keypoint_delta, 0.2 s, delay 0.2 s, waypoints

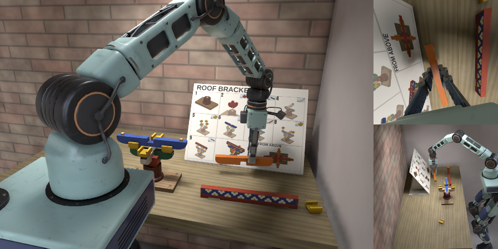R 233 445 883, -1 100 0, -11 0 -99, 19. Base. Camera 524, 0 35 94, 100 0 0

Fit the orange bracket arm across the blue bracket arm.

R498412500491500490510499507 B500500500
